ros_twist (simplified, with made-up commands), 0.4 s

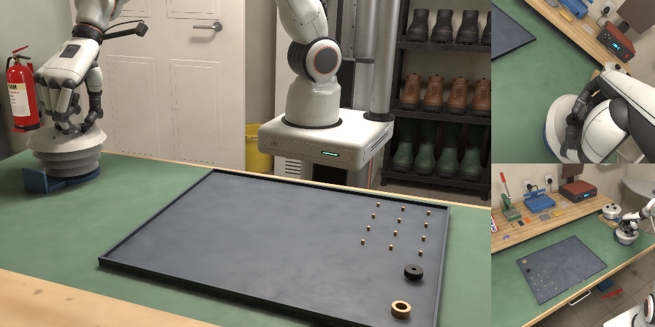R 620 -297 928, 1 0 -100, 99 16 1, 14, tips 23 41 154, 26 89 157, 9 63 98, -14 59 88, -31 58 79. Base. Camera 1359 528 1263, -81 -46 -36, -50 87 0

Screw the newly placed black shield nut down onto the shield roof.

twist: {linear: {x: 0.000, y: 0.000, z: 0.000}, angular: {x: 0.00, y: 0.00, z: 0.00}}
gripper: {position: 0.003}
thumb: {thumb_x: -0.038, thumb_y: 0.023, thumb_z: 0.000}
index: {index_x: 0.034, index_y: -0.020, index_z: 0.001}
middle: {middle_x: 0.000, middle_y: 0.000, middle_z: 0.000}
ring: {ring_x: 0.000, ring_y: 0.000, ring_z: 0.000}
little: {little_x: 0.000, little_y: 0.000, little_z: 0.000}
cmd_vel: {linear: {x: 0.000, y: 0.000}, angular: {z: 0.000}}
